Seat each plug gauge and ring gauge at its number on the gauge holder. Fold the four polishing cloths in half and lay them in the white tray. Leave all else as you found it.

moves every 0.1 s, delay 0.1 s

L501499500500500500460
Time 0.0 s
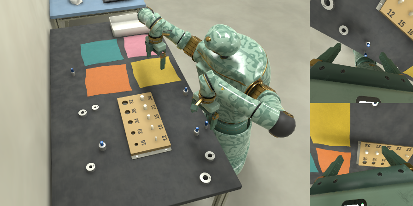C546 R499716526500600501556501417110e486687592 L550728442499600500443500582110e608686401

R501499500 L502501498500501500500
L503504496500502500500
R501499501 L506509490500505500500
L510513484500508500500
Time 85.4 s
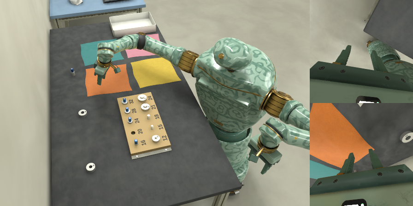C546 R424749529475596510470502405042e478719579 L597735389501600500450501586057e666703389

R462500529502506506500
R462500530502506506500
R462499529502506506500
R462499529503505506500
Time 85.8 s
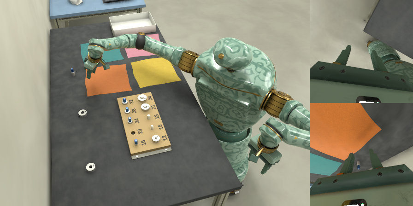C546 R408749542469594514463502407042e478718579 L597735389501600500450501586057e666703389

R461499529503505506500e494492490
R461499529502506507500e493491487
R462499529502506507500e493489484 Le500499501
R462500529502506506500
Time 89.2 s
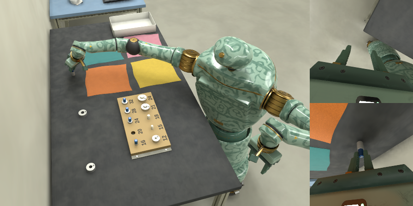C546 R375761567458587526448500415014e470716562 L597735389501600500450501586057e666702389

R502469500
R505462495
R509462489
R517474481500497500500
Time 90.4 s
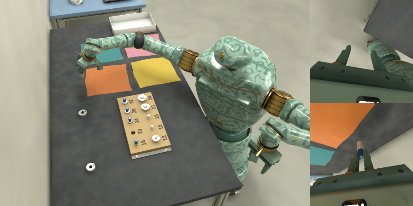C546 R398743539453586518464500407014e476715576 L597735389501600500450501586057e666702389

R531500465500493499500
R531500464500493500500
R531501464499493500500
R531501464499493499500
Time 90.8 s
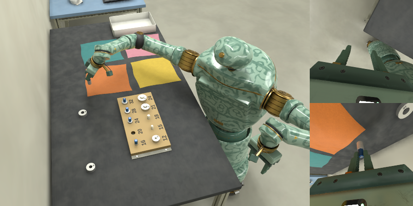C546 R411743524451586514473500404014e476715575 L597735389501600500450501586057e666702389

R531500465500493499500
R531500465500494499500
R531500465500494500500
R532500464500493500500
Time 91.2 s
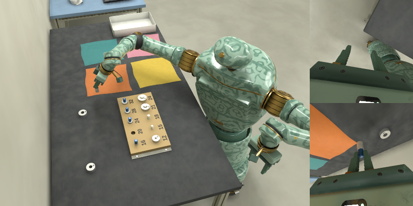C546 R423743509451587509481500402014e474713572 L597735389501600500450501586057e666702389

R532500465500493500500
R531500465500493499500
R530500466500493499500
R531500465499493500500
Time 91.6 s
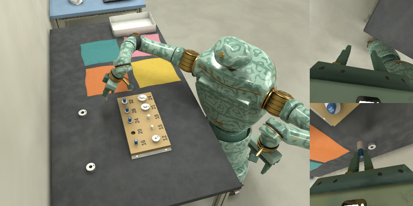C546 R436744494450587505491500400014e471710564 L597735389501600500450501586057e666702389

R531500466499493500500
R530499465500493500500
R531499465500494500500
R531500465500494500500
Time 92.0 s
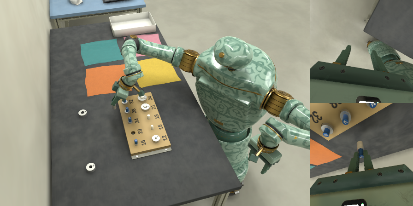C546 R449744479450586500501500400014e469706553 L597735389501600500450501586057e666702389

R531499466500493499500
R531499466500493499500
R530500466499493500500
R529502467499493500500
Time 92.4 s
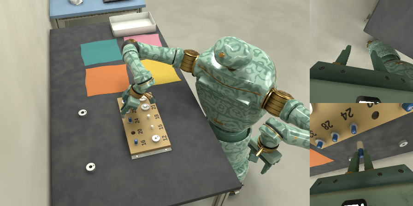C546 R461744464450587495510501401014e468703538 L597735389501600500450501586057e666702389

R527506470500493500500
R520516478e506485478
R512524487
R505521496
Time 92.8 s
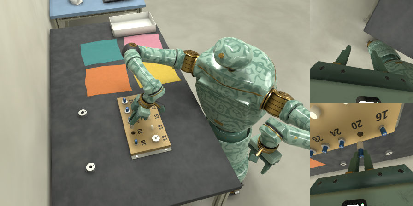C546 R471749453450586492518501402014e469700525 L597736389501600500450501586057e666703389

R501514500
R500506501
hold
hold
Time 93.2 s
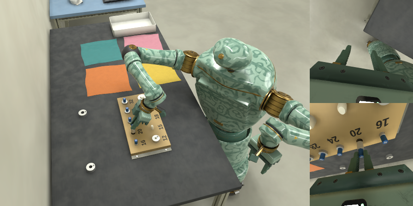C546 R472755452451587491518500402014e469701523 L597735389501600500450501586057e666703389

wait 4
R499501501
R499502501
R500504501
R501504501
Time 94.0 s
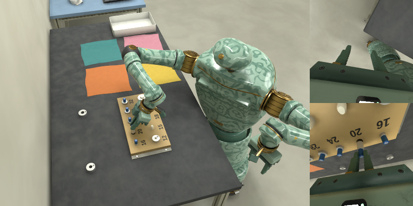C546 R471755452451587492518500402014e469701523 L597735389501600500450501586057e666703389

R500504500
R500504500
R500505500
R501505501
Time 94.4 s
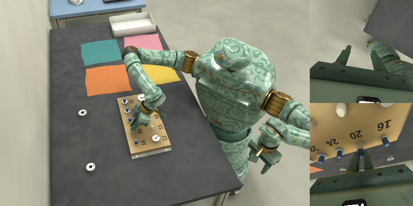C546 R471757452451587492518500402014e469702523 L597735389501600500450501586057e666703389

R500504501
R500504501
R500504501
R501504500
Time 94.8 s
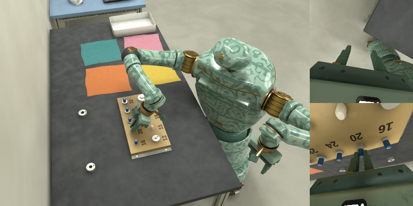C546 R471760453451587492518500402014e468704523 L597735389501600500450501586057e666703389

R501504500
R500504500
R500502501
hold
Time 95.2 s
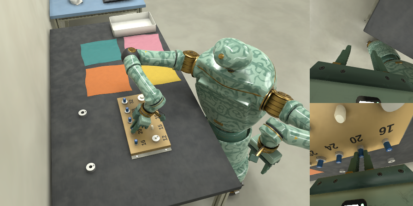C546 R471761452451587491518500402014e468704523 L597735389501600500450501586057e666703389

hold
R500500500
hold
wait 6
R500499500500500500540
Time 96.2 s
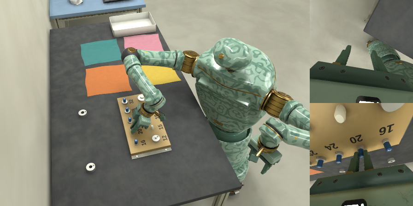C546 R471761452451587492518500402014e468704522 L597735389501600500450501586057e666703389

R500499500500500500540
R500499501500500500528
hold
hold
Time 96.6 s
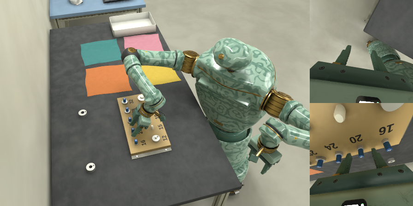C546 R471761452451587492518501402057e468704522 L597735389501600500450501586057e666703389

R501496500
R500490500499500500500
R497480497
R491475492500499500500
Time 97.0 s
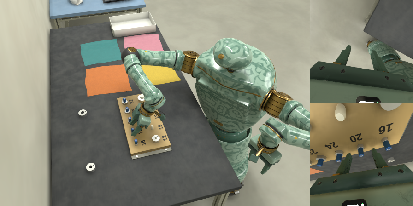C546 R471759452451587491518500402057e469704523 L597735389501600500450501586057e666703389

R482481481500496500500
R474490472500494501500
R469497467499493501500
R468499466499493501500
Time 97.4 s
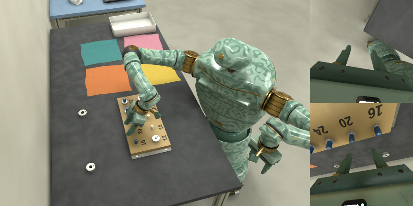C546 R464752445451587489522500402057e470701520 L597735389501600500450501586057e666703389

R469500467499493501500
R469500467499494501500
R469500466499494502500
R468500466499493502500
